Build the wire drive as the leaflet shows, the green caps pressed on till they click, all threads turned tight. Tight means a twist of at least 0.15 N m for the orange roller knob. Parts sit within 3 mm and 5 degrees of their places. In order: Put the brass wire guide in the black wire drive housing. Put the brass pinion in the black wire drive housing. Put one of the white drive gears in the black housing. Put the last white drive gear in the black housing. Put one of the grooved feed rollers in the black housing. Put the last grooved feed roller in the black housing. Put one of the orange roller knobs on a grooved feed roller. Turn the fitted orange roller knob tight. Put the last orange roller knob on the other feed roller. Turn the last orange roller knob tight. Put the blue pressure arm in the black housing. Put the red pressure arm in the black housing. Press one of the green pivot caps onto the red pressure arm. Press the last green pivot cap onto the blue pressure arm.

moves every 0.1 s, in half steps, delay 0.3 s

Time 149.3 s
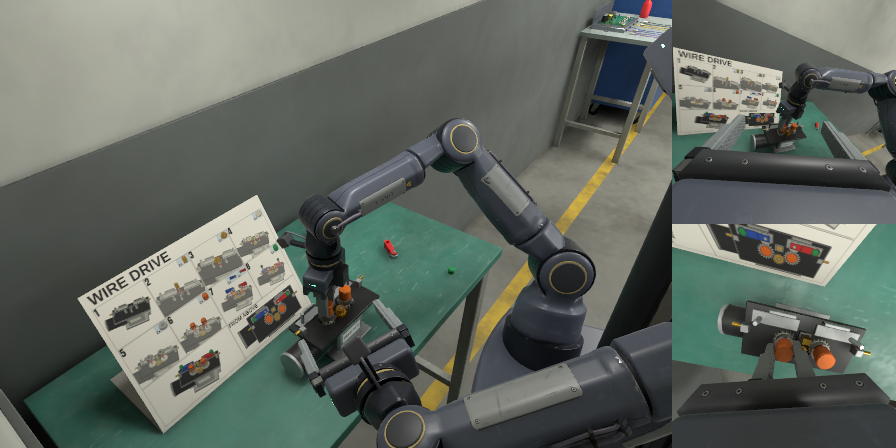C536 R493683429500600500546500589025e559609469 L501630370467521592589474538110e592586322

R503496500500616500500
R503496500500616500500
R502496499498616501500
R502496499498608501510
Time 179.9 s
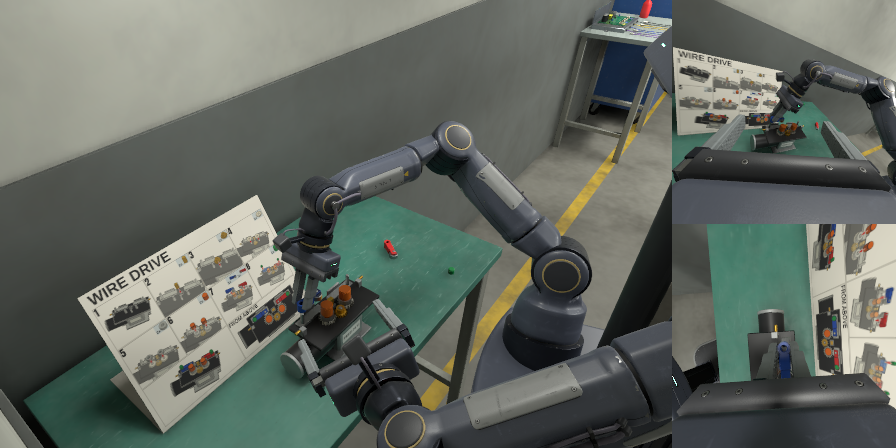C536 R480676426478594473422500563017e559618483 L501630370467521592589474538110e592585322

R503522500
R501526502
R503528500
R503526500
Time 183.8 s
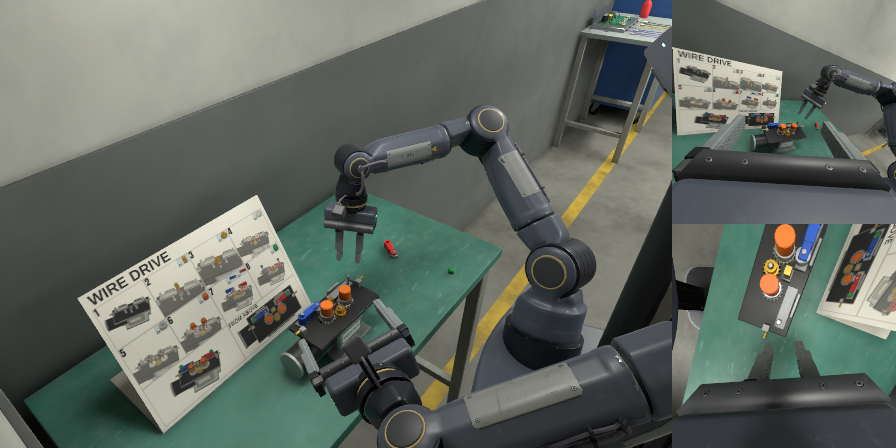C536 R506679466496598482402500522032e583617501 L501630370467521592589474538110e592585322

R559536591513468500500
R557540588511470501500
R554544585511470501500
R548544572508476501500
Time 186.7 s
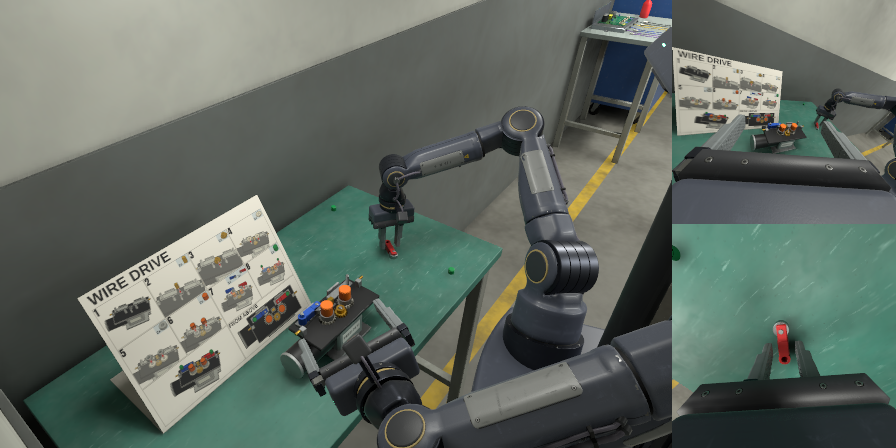C536 R534706510500600500404500473032e608623513 L501630370467521592589474538110e592585322

hold
R502500499500500500492
R502500499500500500492
hold
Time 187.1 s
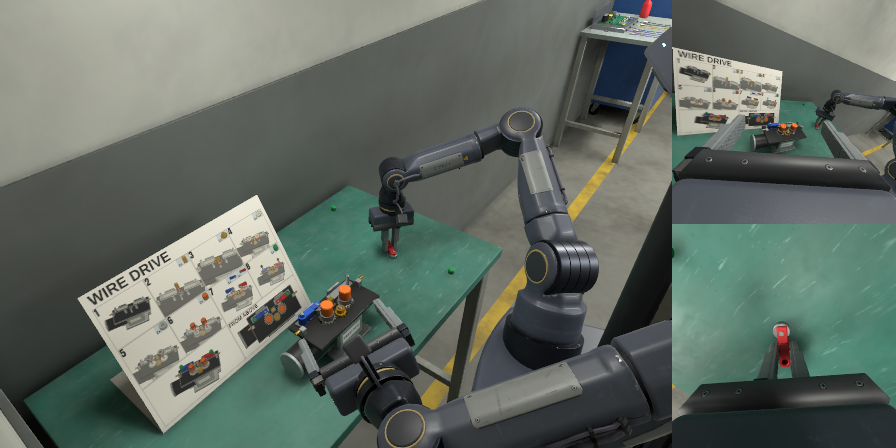C536 R534708510500600500404500473015e608624513 L501630370467521592589474538110e592585322

hold
R500490494
R497478490500502500500
R488462473500510500500
R477450457500518500500
R468442441500526500500
R463440432500532500500
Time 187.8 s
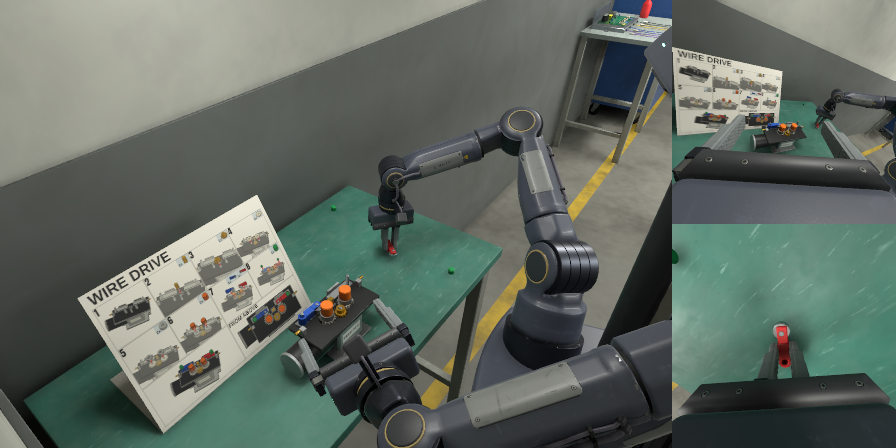C536 R534706509500600500404500474015e608623513 L501630370467521592589474538110e592585322

R461442423500536500500
R461448423500536500500
R461454426500536500500
R462456427500536500500
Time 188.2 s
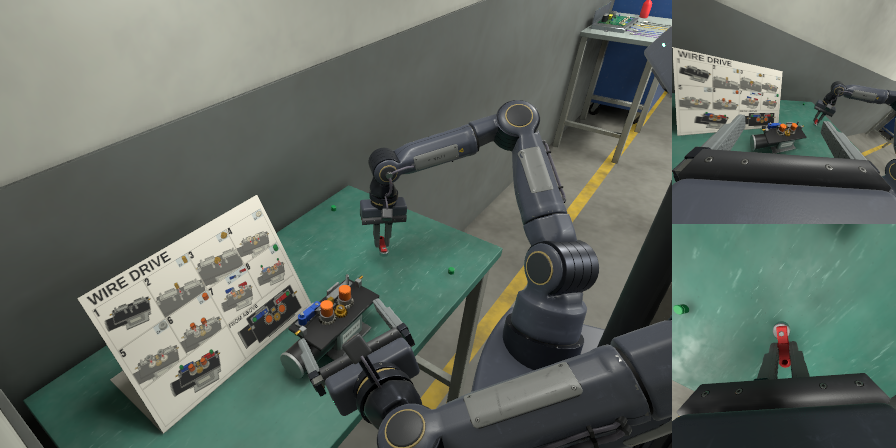C536 R526694496500600500400500494015e602618508 L501630370467521592589474538110e592585322

R462458427500536500500
R462460427498536501500
R462464427500538503500
R461466426501538502500
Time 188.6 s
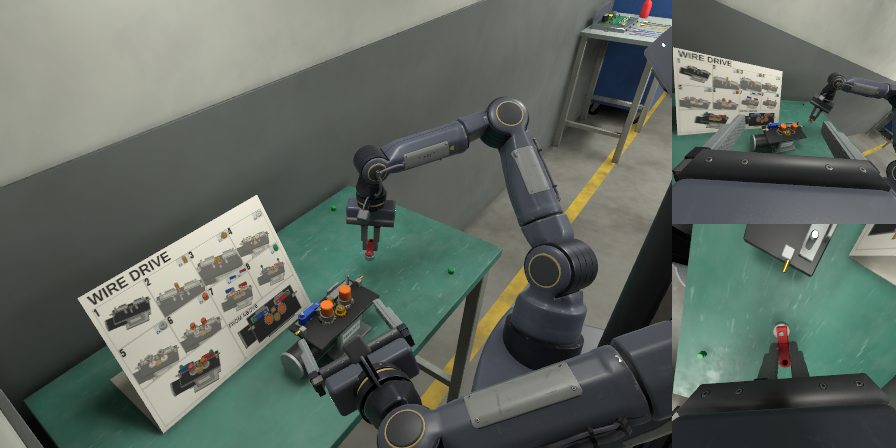C536 R518684481501600500402501520015e593613502 L501630370467521592589474538110e592585322

R461470426500536500500
R460474429500536500500
R466480435498532501500
R472488445500524500500
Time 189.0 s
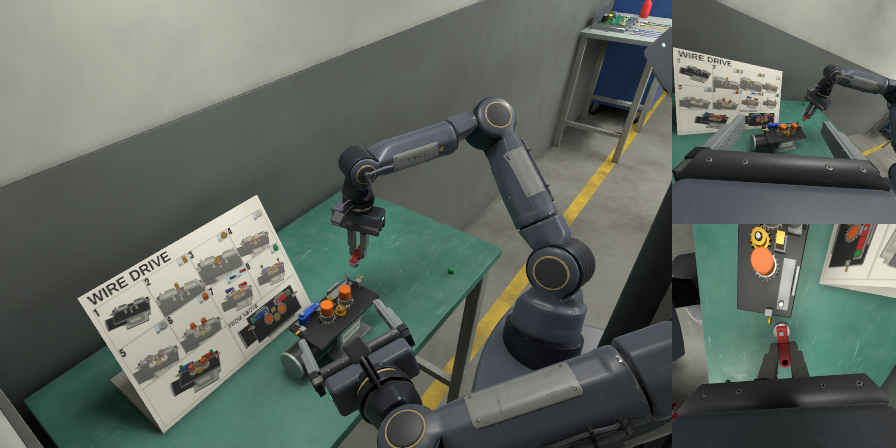C536 R511678468500600500409500542015e583610496 L501630370467521592589474538110e592585322

R480500462500516500500
R487508472500510500500
R493510485500506503500
R498510491
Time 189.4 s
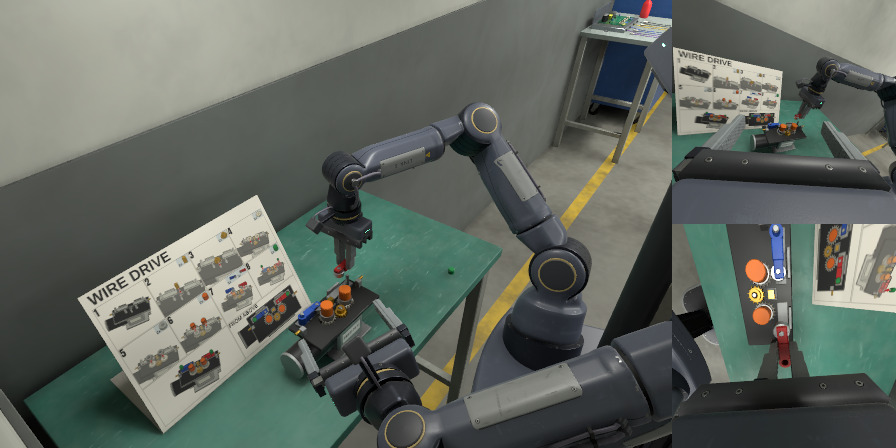C536 R502674453501600500422500562015e573610489 L501630370467521592589474538110e592585322

R500508497
hold
hold
hold
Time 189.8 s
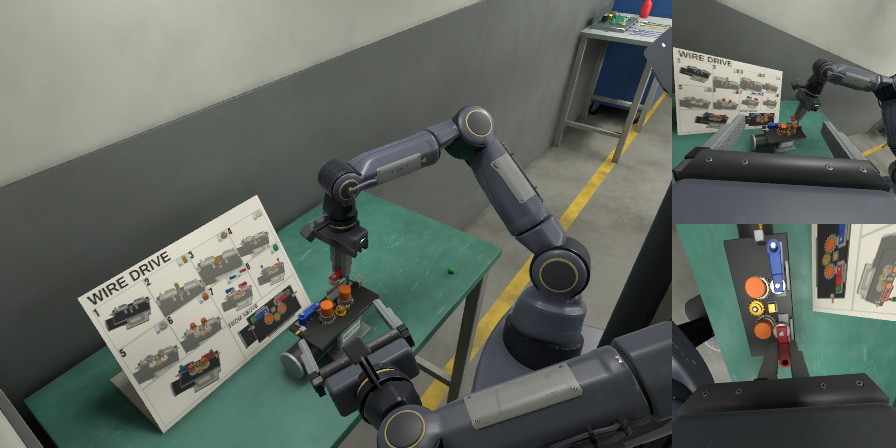C536 R501677450500600500424500565015e570611487 L501630370467521592589474538110e592585322

hold
hold
hold
R504498502
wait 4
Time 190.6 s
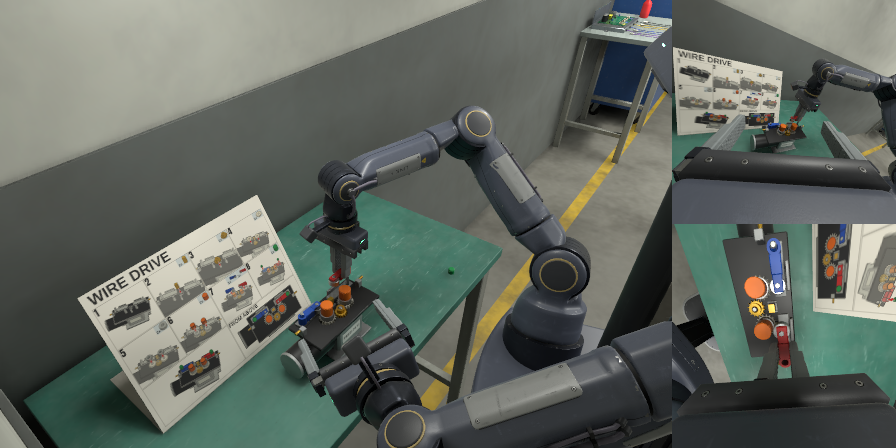C536 R501677450500600500424500565015e570611487 L501630370467521592589474538110e592585322

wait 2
R501500502
R501502502500498500500
R501508502
R500514500
R500520500
R503524500
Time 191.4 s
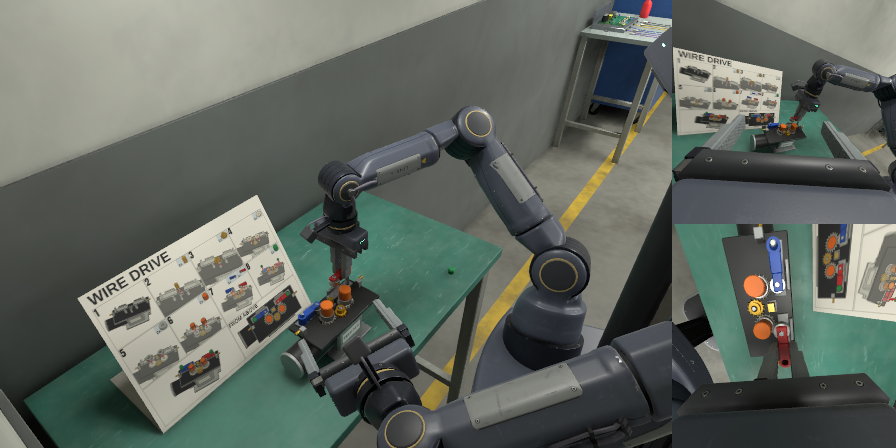C536 R501677451500600500424500565015e570611487 L501630370467521592589474538110e592585322

R503528500500500500500
R500528500
R502520499
R500512500
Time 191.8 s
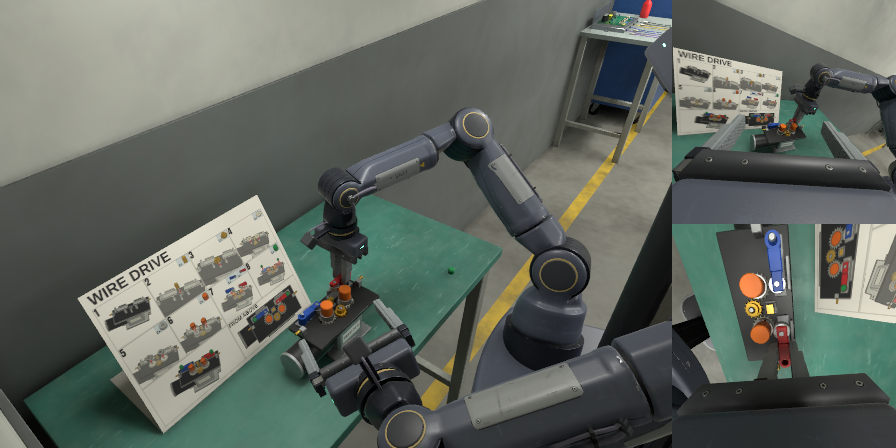C536 R501681451500600500424500565015e569613488 L501630370467521592589474538110e592585322

R500506500
hold
hold
R500500500500500500510
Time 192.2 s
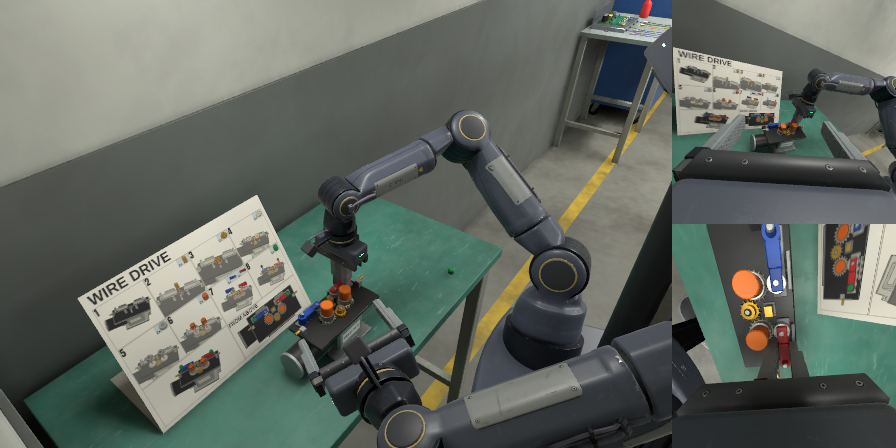C536 R501686451500600500424500565015e568614488 L501630370467521592589474538110e592585322

R500500500500500500507
hold
hold
hold
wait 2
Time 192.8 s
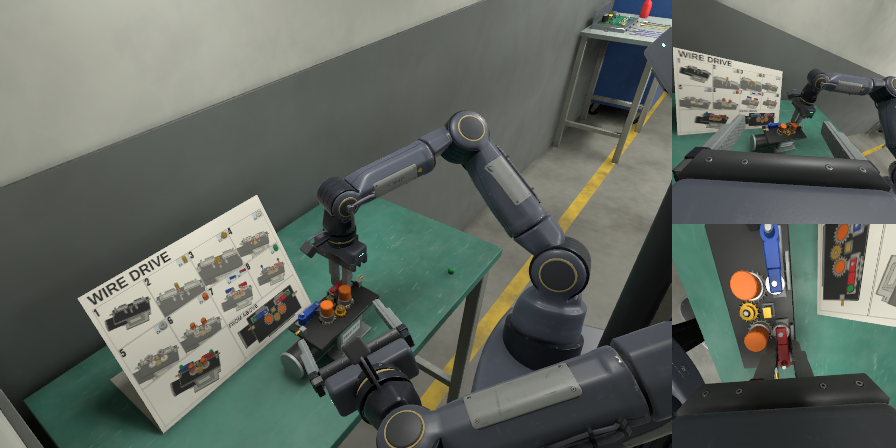C536 R500686451500600500424500565022e568615488 L501630370467521592589474538110e592585322

hold
R503486500
R504474502500500500510
R502460512498502501500
R501454528498506501500
R498458557498518504500
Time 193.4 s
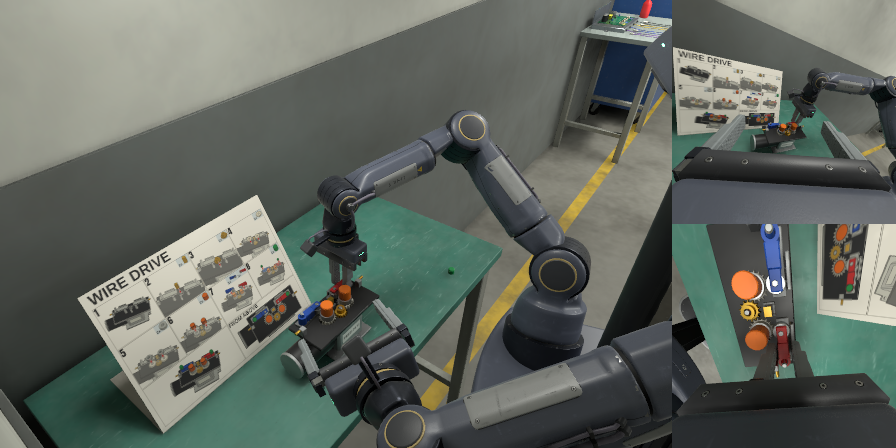C536 R501685451500600500424500565022e568614488 L501630370467521592589474538110e592585322

R496472582495530507500
R496486606492542509500
R495496617492548509500
R494506626493552511500
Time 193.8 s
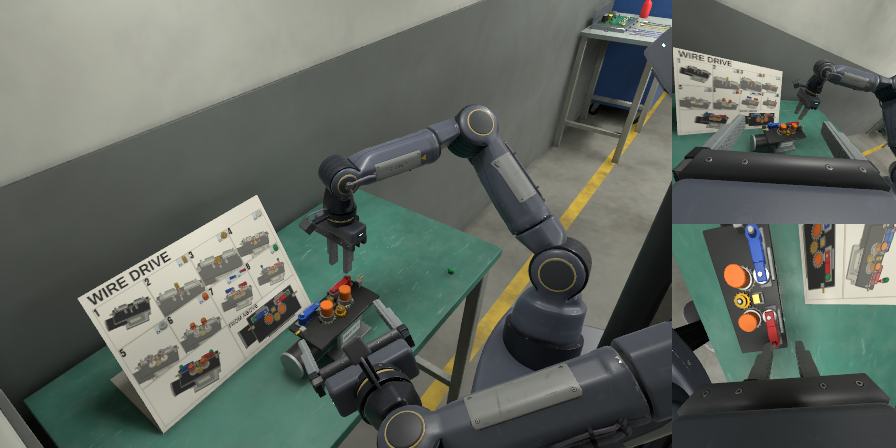C536 R500677459498600499430500571032e572612489 L501630370467521592589474538110e592585322

R494512623495552512500
R496518625496554514500
R494520623496554514500
R494524626497554515500
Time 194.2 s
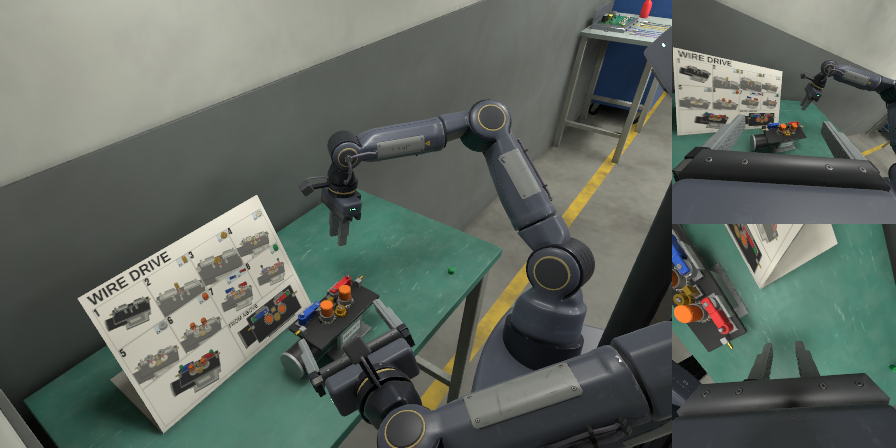C536 R499677483490599495458500591032e581611495 L501630370467521592589474538110e592585322

R493528627500554516500
R494530623502552514500
R494532626503554513500
R495534627505554515500
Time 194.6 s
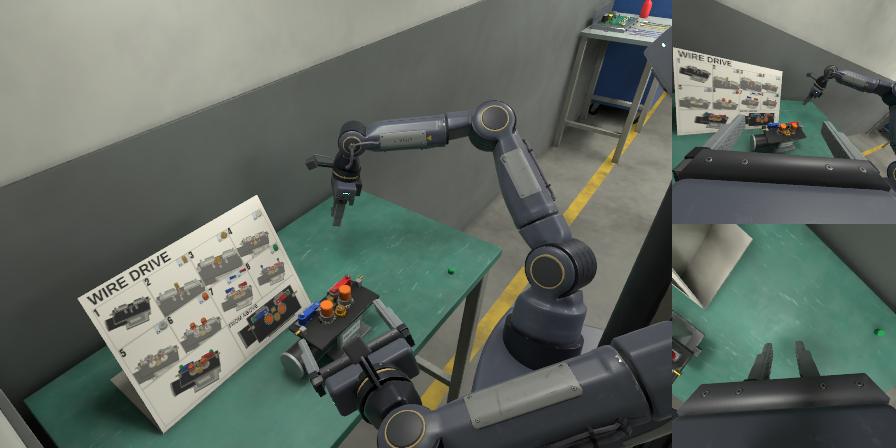C536 R497681509479598498495501600032e586614501 L501630370467521592589474538110e592585322

R496536622506550513500
R496538616505546512500
R496538606506542510500
R497534586506532508500
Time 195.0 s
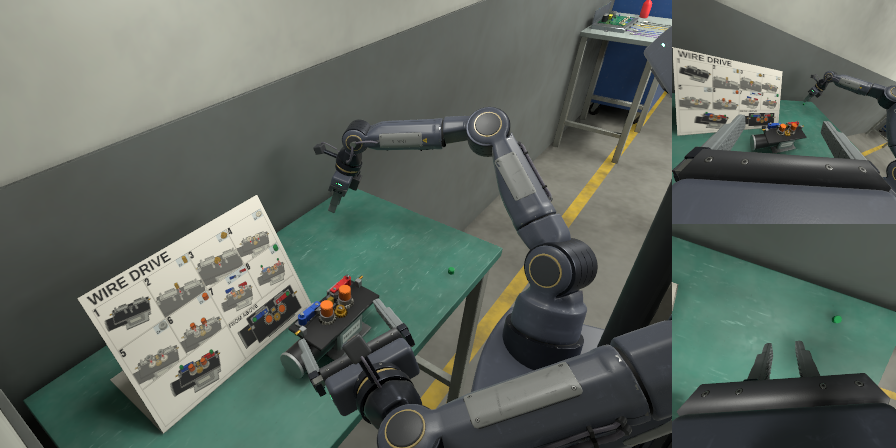C536 R496689535471595510533500594032e587620505 L501630370467521592589474538110e592585322

R498530565505524506500
R499524545504516505500
R500520531503508503500
R501518517501504502500
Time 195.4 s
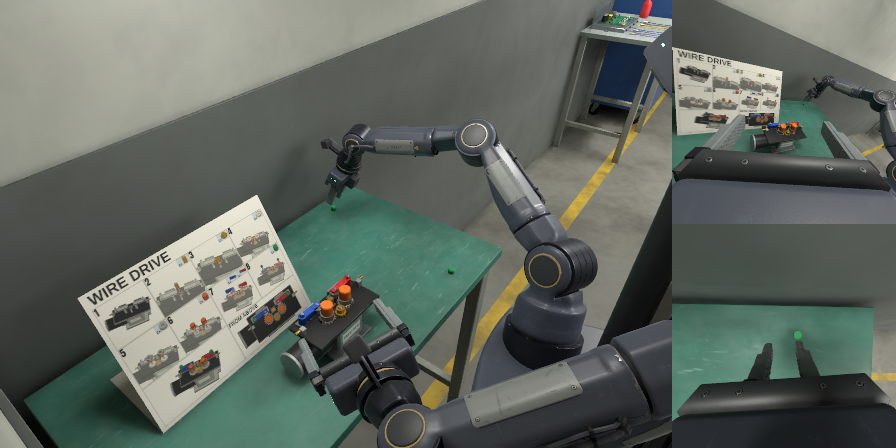C536 R495696554470593520555500583032e583628509 L501630370467521592589474538110e592585322

R499514508
R500508503
R500500500
hold
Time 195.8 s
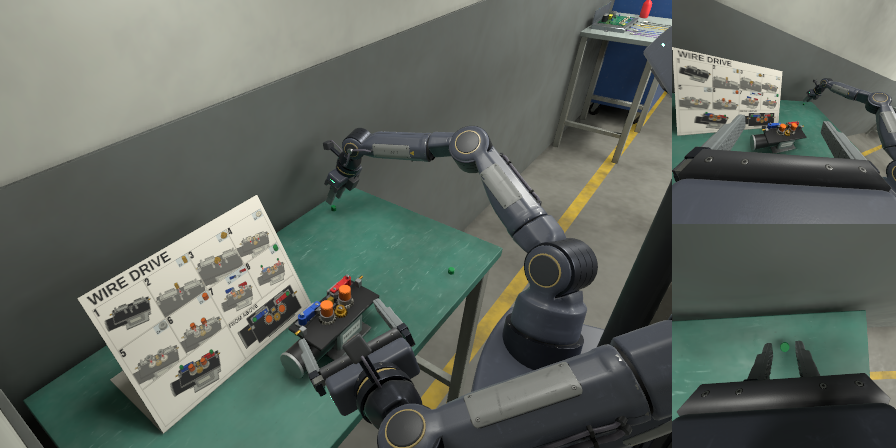C536 R495701562469592524562500579032e580633510 L501630370467521592589474538110e592585322

hold
hold
hold
R502496496
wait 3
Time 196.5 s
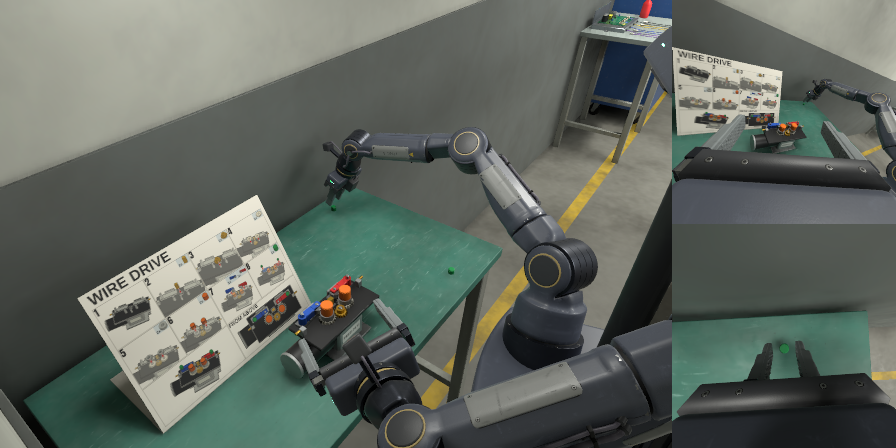C536 R495702562469592524562500579032e580634510 L501630370467521592589474538110e592585322

R500504497
R500508497
R502516496
R503520497
R502522499
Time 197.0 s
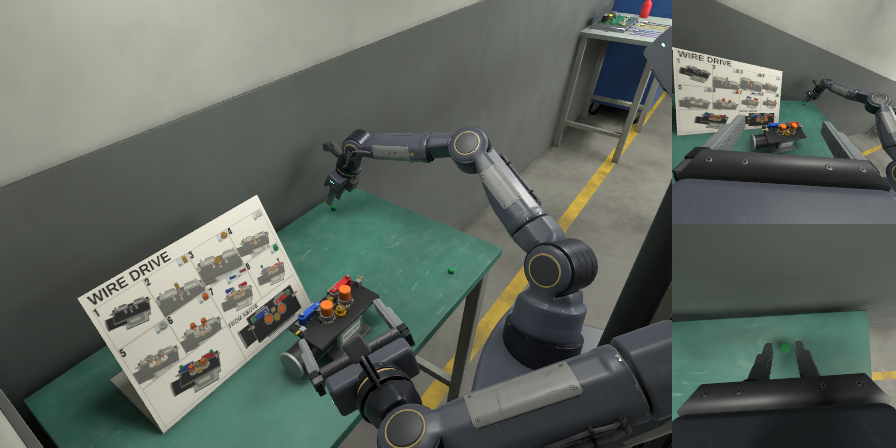C536 R495702562469592524562500579032e580634510 L501630370467521592589474538110e592585322

R500520500500500500476
R502516499
R502508499
R502502499
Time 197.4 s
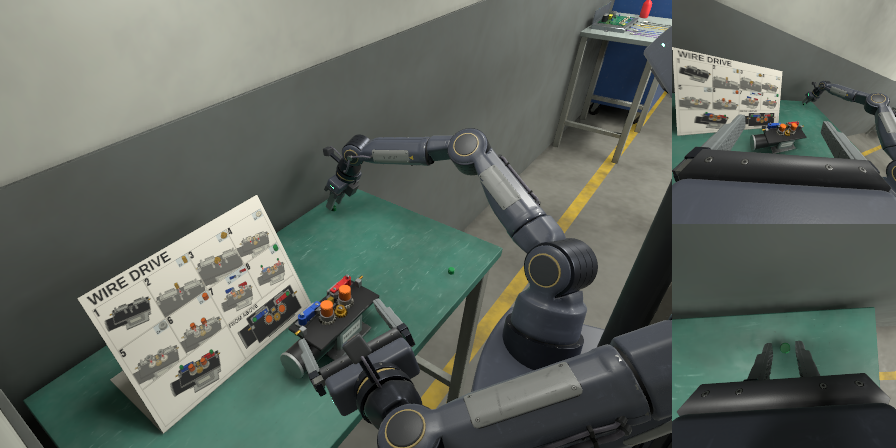C536 R495706562469592524562500579032e580635511 L501630370467521592589474538110e592585322

hold
R502498499500500500483
hold
hold
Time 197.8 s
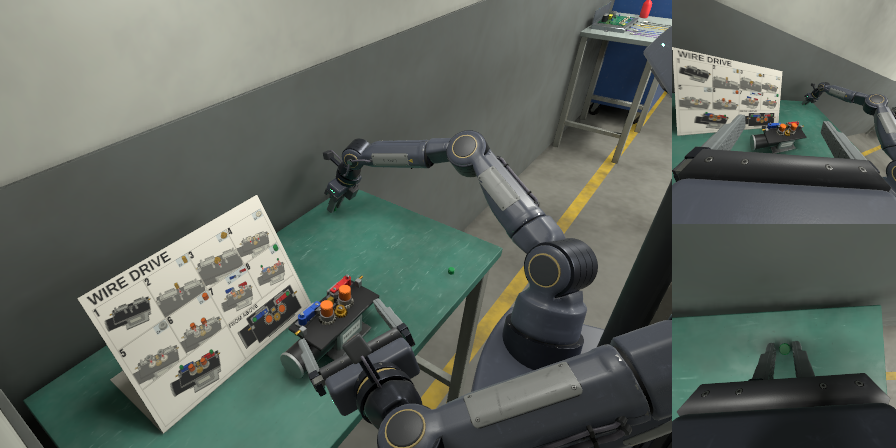C536 R495709562469592524562500579017e580637511 L501630370467521592589474538110e592585322

hold
R502488493
R503478482
R503464461500498500500
R507460437500496500500
R508454417500492500500
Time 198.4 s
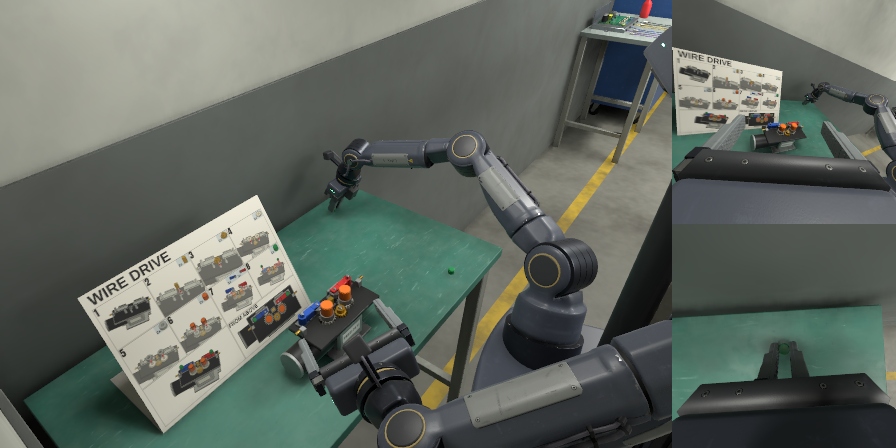C536 R495708562469592524562500579015e580636511 L501630370467521592589474538110e592585322

R509456403500492500500
R510458397500492500500
R510460394500490500500
R510462394499490498500
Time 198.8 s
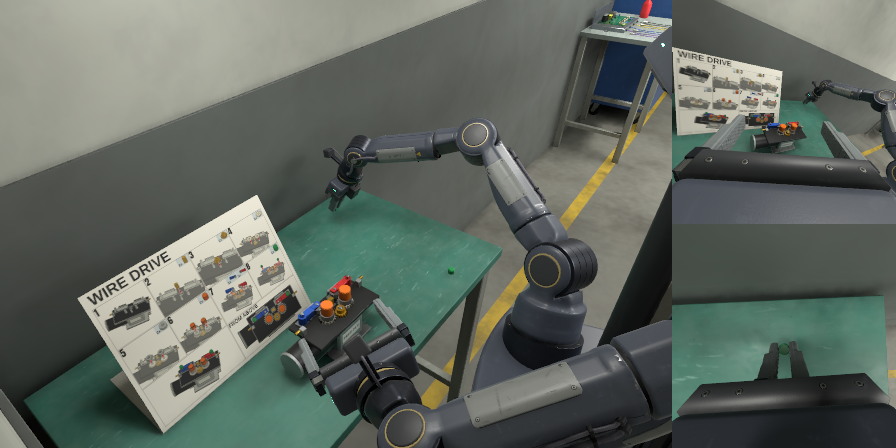C536 R496701550469592523560500580015e584626508 L501630370467521592589474538110e592585322

R508464396499490498500
R510466392500490500500
R510468394500490500500
R510468392499490498500
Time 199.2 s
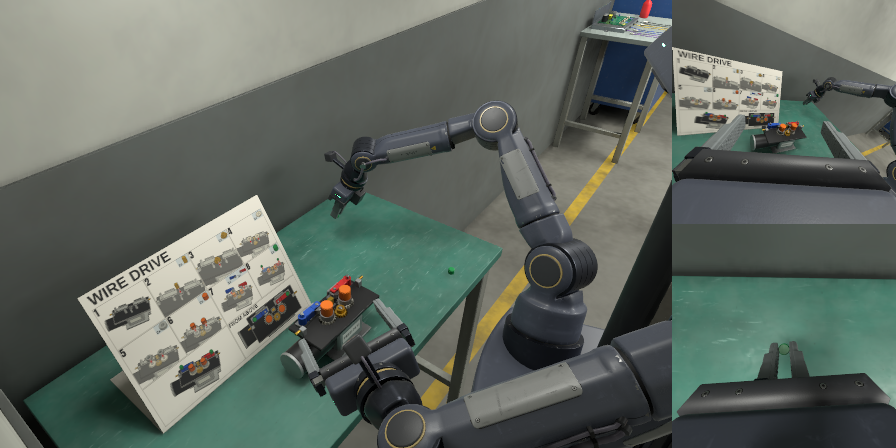C536 R497693531467592522555500584015e590614502 L501630370467521592589474538110e592585322

R510470392499490498500
R510472392498490501500
R510472392498490501500
R510474392500490500500
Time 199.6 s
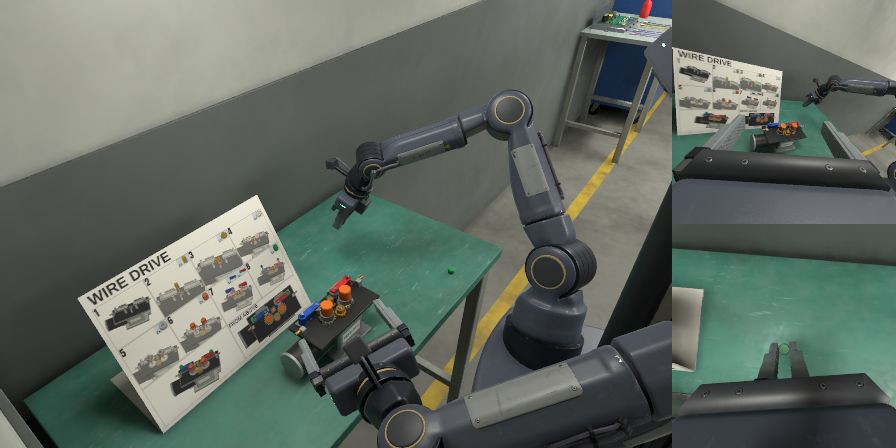C536 R499686507466592519548499588015e593605495 L501630370467521592589474538110e592585322

R510476392500490500500
R511480393499490498500
R510482397499492498500
R510488410500492500500
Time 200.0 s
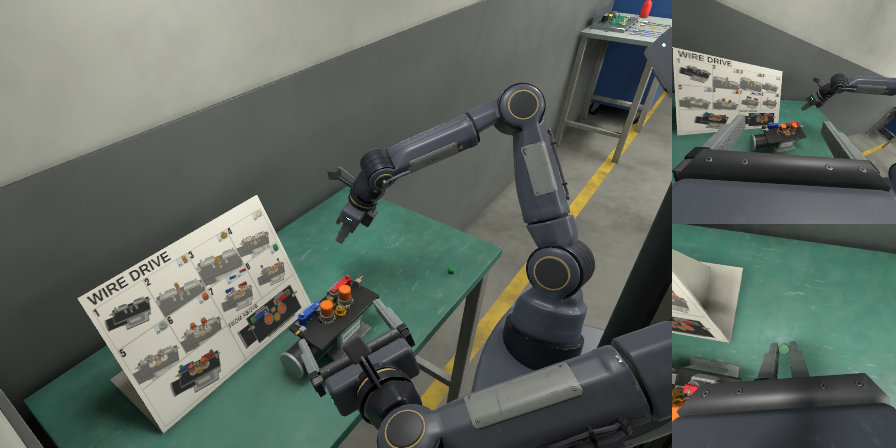C536 R501681487464592517543500590015e594599488 L501630370467521592589474538110e592585322

R507494425500494500500
R507500444
R505504459500498500500
R503508476
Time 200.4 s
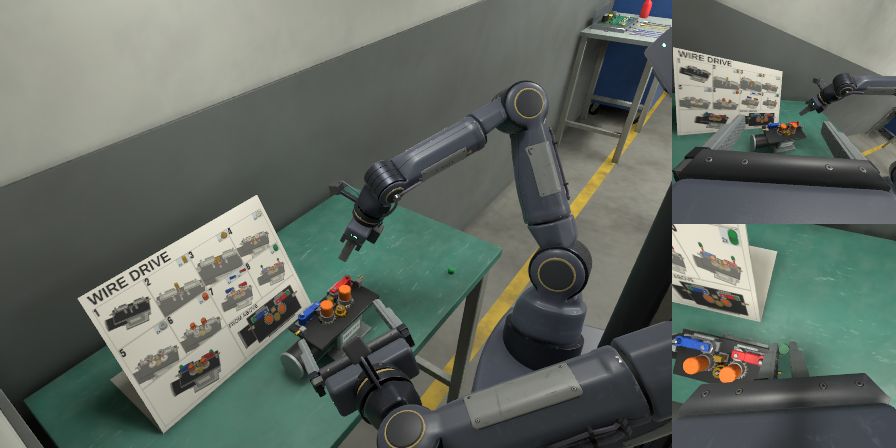C536 R502677466464592515537500593015e592596483 L501630370467521592589474538110e592585322

R502508487
R503506495
hold
hold
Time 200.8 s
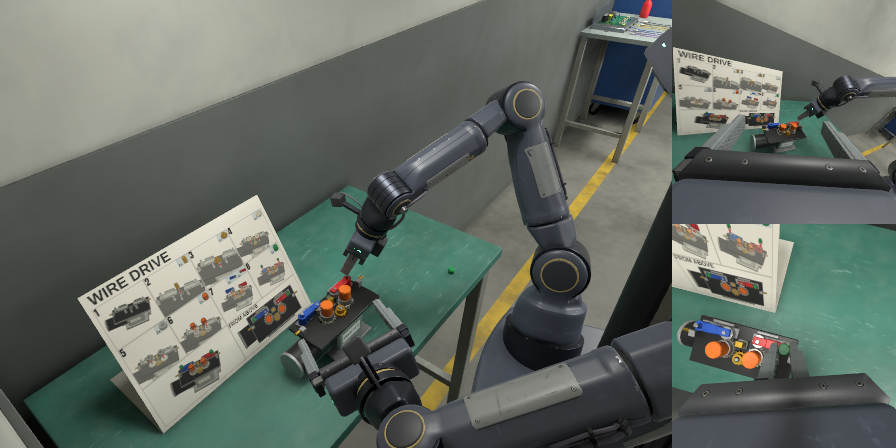C536 R503678455463592514534499594015e589596481 L501630370467521592589474538110e592585322

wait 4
R503500503
hold
hold
hold
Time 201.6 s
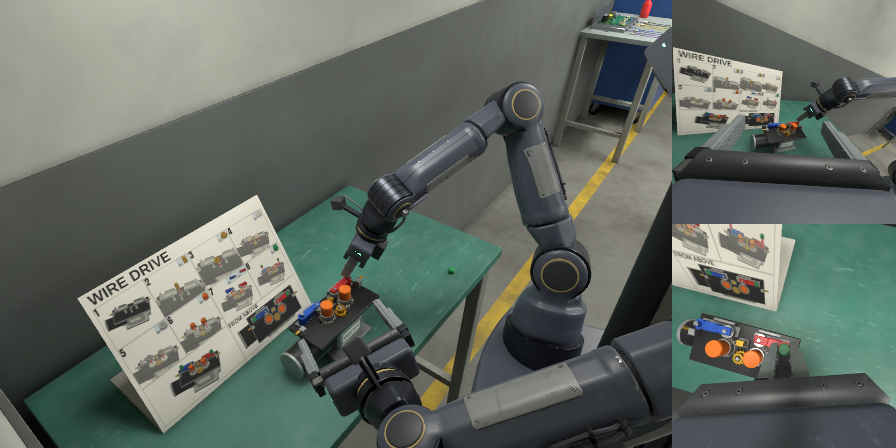C536 R503679454463592514534500594015e589596481 L501630370467521592589474538110e592585322

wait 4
R503502500
R503506500
R503512500
R503512500
R503512500
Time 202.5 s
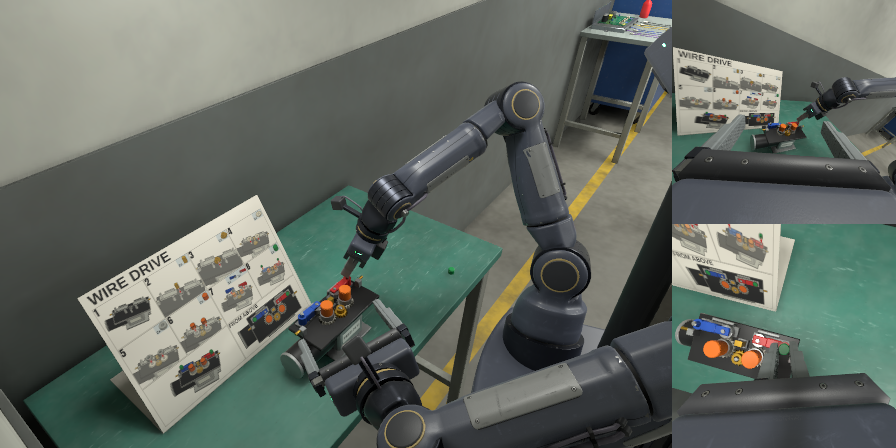C536 R504679454463592514534500594015e589596481 L501630370467521592589474538110e592585322

R503512500
R503514500
R503516500
R503522500499500498500
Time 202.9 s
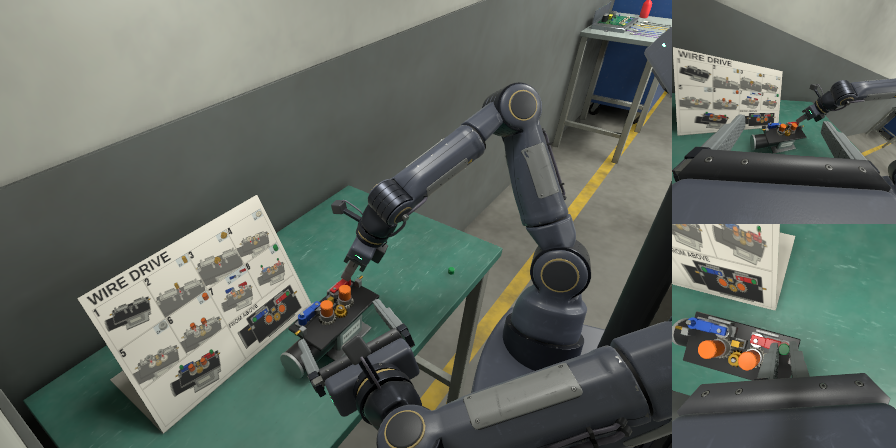C536 R504682454463592514534500594015e588596481 L501630370467521592589474538110e592585322

R503526500
R503528500
hold
hold
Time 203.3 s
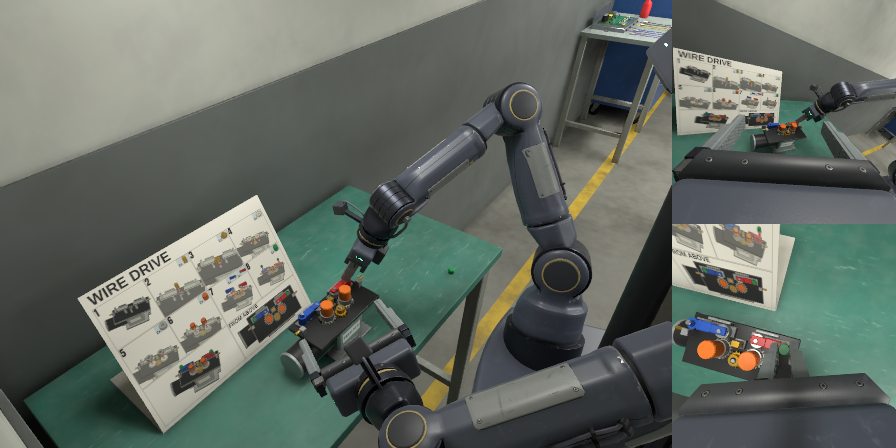C536 R504682454462591514534500594015e588596481 L501630370467521592589474538110e591585322

R503514500
R503500500
R503496500
R503492500
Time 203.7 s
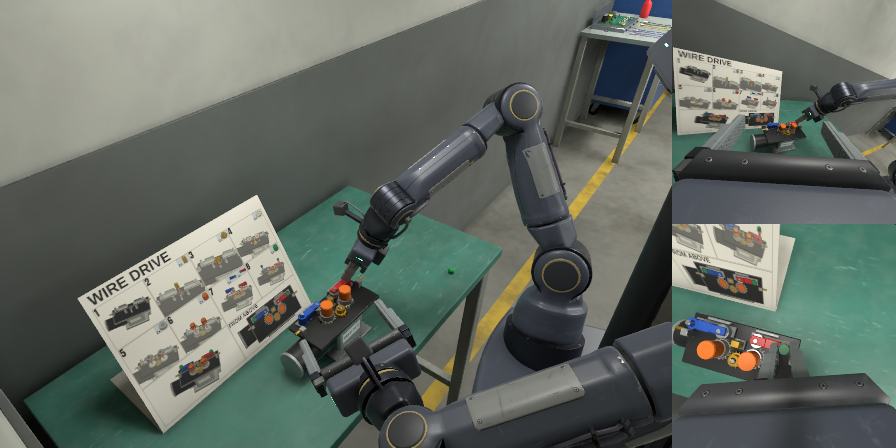C536 R504682454461591514535500594015e588596481 L501630370467521592589474538110e591585322

hold
hold
hold
R503496500500500500510
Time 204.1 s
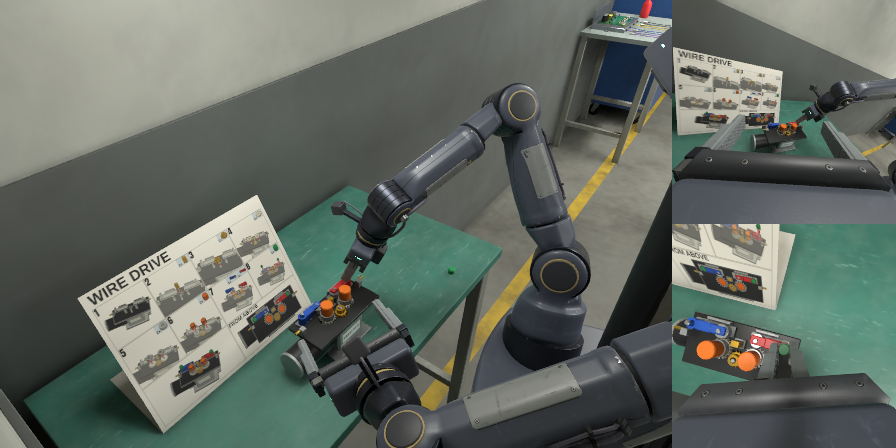C536 R504682454464592513534500594015e588597481 L500630370467521592589474538110e592586322

R503498500500500500508
hold
hold
hold
hold
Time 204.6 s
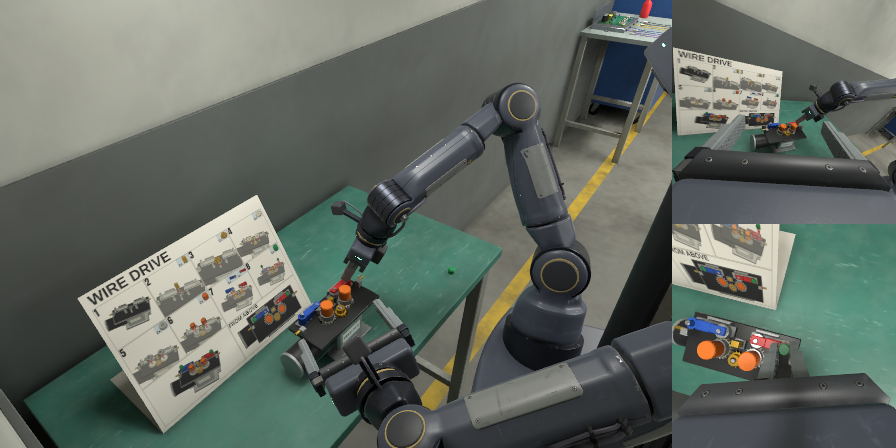C536 R504682454463592513534500594015e588597481 L501630370467521592589474538110e592585322

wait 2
R503488500
R506478500500500500509
R512474505500504500500
R522476510500510500500
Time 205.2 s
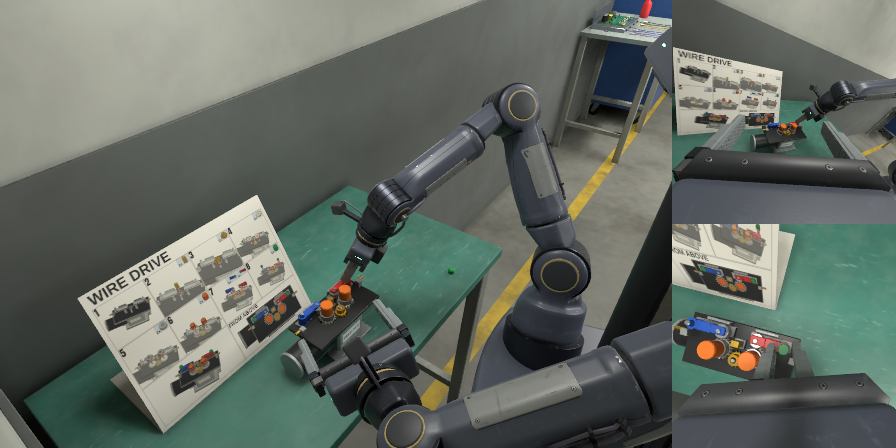C536 R504682454464592513535500594023e588597481 L501630370467521592589474538110e592585322

R540484519500522500500
R557494527499538498500
R571504537497554497500
R580510542497566497500
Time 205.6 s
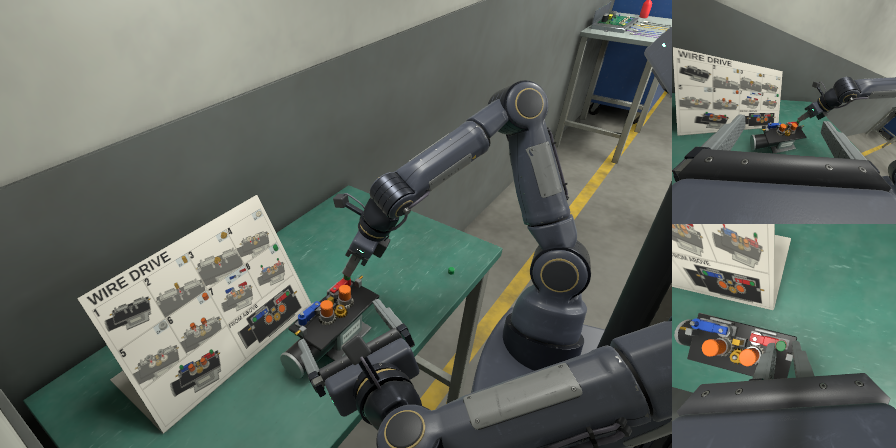C536 R505678456464592514537500593025e591595480 L501630370467521592589474538110e592585322

R591516546497572497500
R593520544497574497500
R593524544497576497500
R590526541497576497500
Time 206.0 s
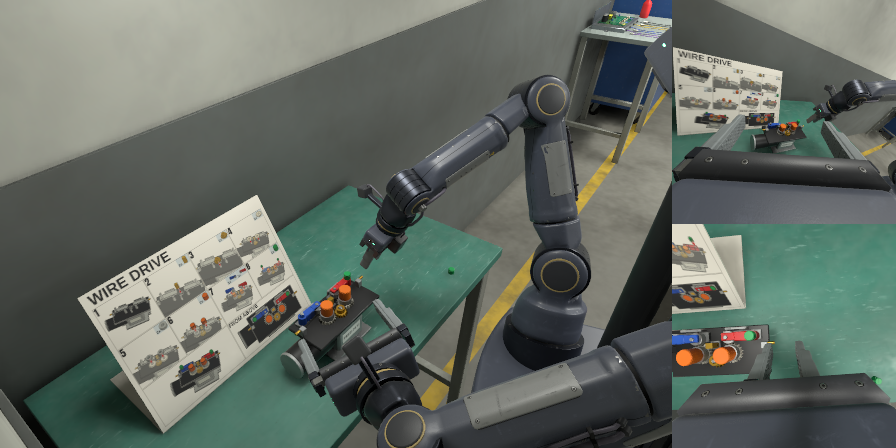C536 R519678463472593524567501574032e600591477 L501630370467521592589474538110e591585322

R589528540496574498500
R590530541496576498500
R590532541496574498500
R591536539497574500500
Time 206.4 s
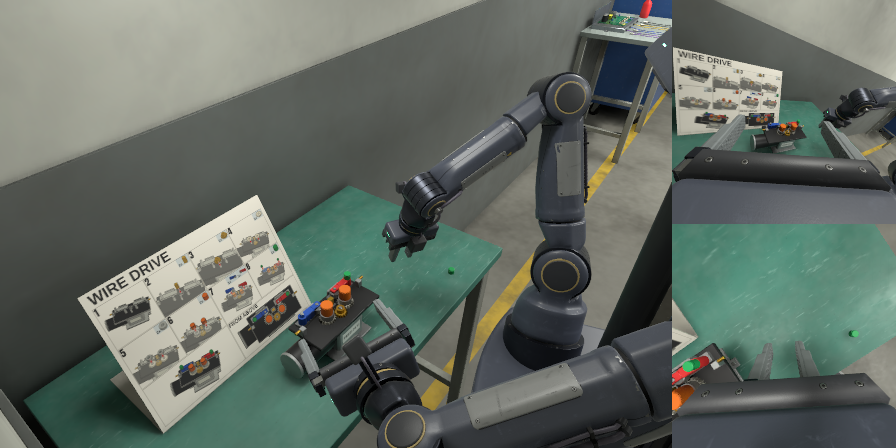C536 R535682471487594532593500536032e608588474 L501630370467521592589474538110e591585322

R585538535496568501500
R576536530496560501500
R562532526497548500500
R548530519500536500500
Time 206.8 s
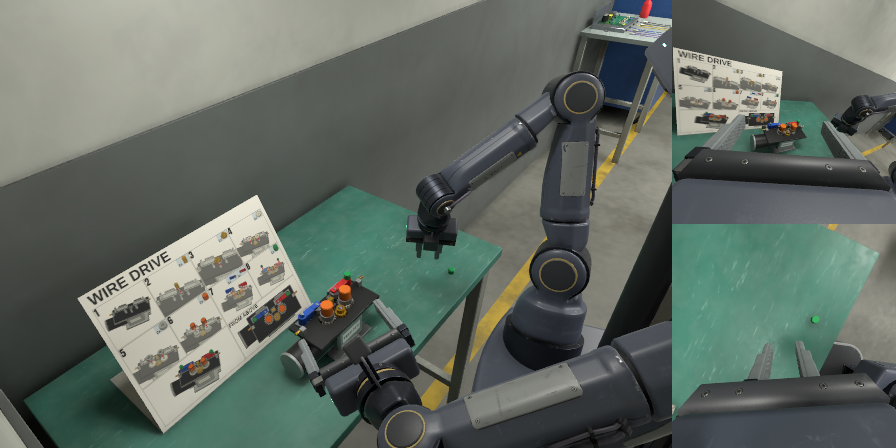C536 R556690480507595531597500477032e614587473 L501630370467521592589474538110e591585322

R536526514500524500500
R525522511500514500500
R515520505500506500500
R507516502
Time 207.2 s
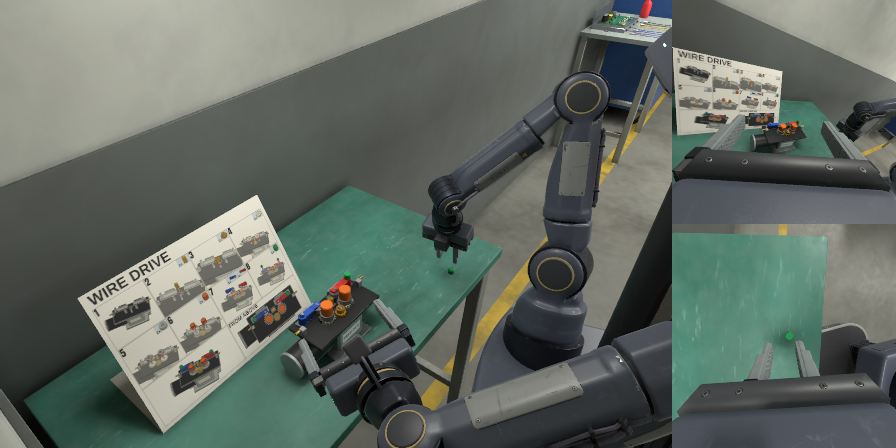C536 R569697486517596524583500444032e616587472 L501630370467521592589474538110e591585322

R504508502
hold
hold
hold
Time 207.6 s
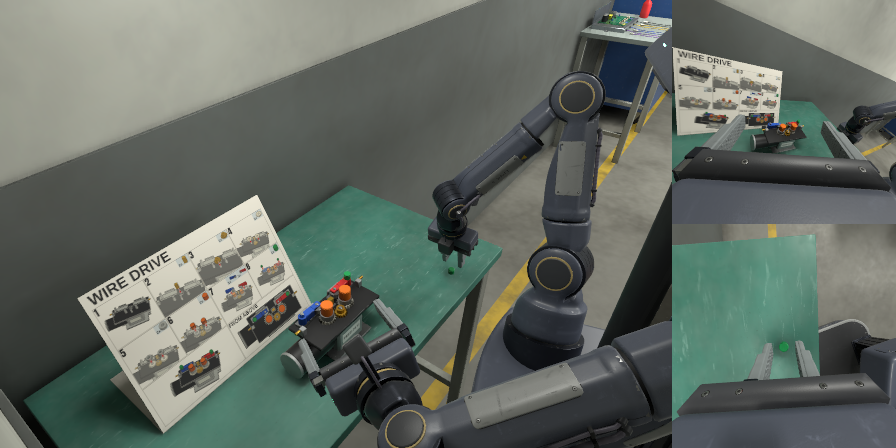C536 R573702487518596523579500438032e615588474 L501630370467521592589474538110e592585322

hold
hold
R499500498
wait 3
R500504500
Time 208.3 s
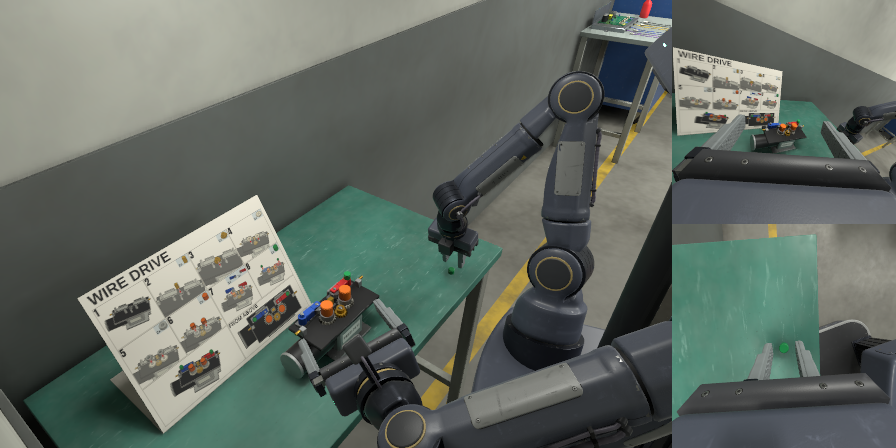C536 R573702487518596523579500439032e615588474 L501630370467521592589474538110e592585322

R499510498
R500516497
R502520499
R502522499
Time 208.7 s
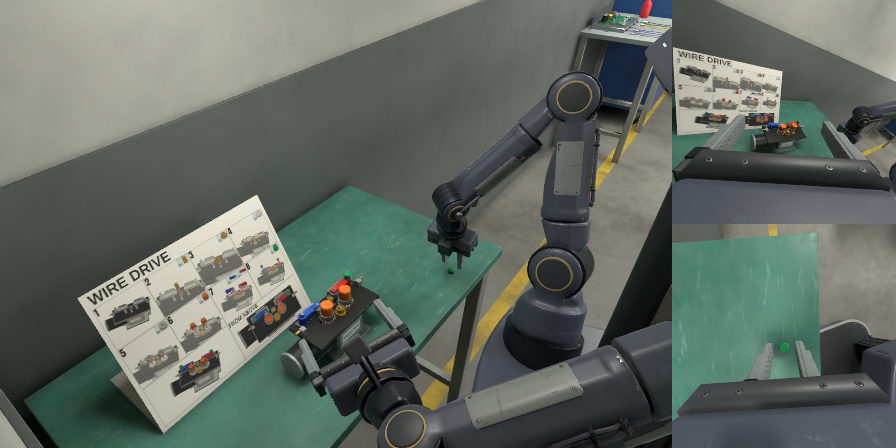C536 R572703487518596523579500439032e614588474 L501630370467521592589474538110e592585322

R502522499500500500476e484512519
R502516499
R501510502
hold
